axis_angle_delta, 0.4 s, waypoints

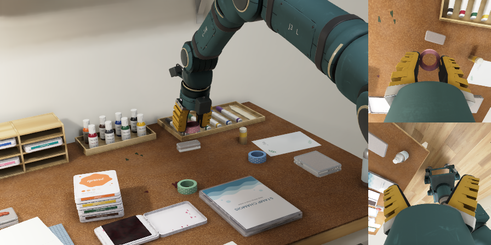R 503 100 250, 0 0 -100, 0 -100 0, 87. L 581 645 95, 24 22 -95, 69 -73 0, 37. Camera -639 235 613, 88 31 -37, 31 -95 -5

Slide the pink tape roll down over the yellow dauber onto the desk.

right position: 0.0 0.0 0.0
left position: 11.3 -10.3 0.9; rotation: -0.03 0.05 -1.00 3.1; gripper: 3.0
